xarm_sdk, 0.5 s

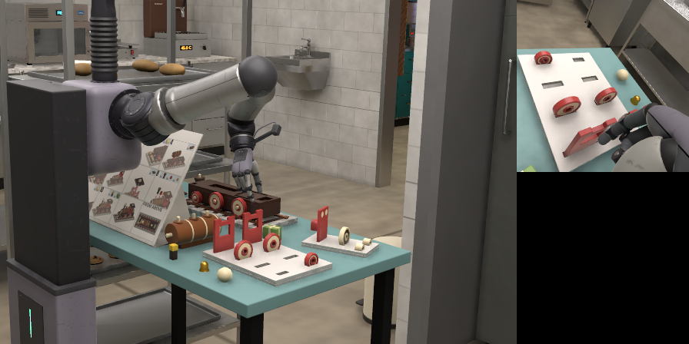R 321 -254 124, 29 -19 -94, -85 -51 -16, 30, tips 12 10 105, 12 69 105, 5 37 62, -8 34 55. Base. Camera -942 -1682 615, 65 73 -22, 75 -66 2
arm.set_servo_cartesian([321.3, -254.3, 124.3, -170.2, -18.0, -62.2])
arm.set_gripper_position(321)
arm.move_thumb(12.4, 9.9, 104.5)
arm.move_index(12.3, 69.2, 105.1)
arm.move_middle(5.4, 36.6, 62.5)
arm.move_ring(-8.2, 33.5, 55.3)
base.move(0.0, 0.0, 0.0)

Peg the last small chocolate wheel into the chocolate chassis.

arm.set_servo_cartesian([291.8, -426.8, 116.8, -179.4, -21.7, -87.7])
arm.set_gripper_position(323)
arm.move_thumb(12.7, 10.1, 104.5)
arm.move_index(12.2, 69.9, 105.3)
arm.move_middle(5.5, 36.6, 62.6)
arm.move_ring(-8.2, 33.5, 55.4)
base.move(-0.1, -0.1, 0.0)
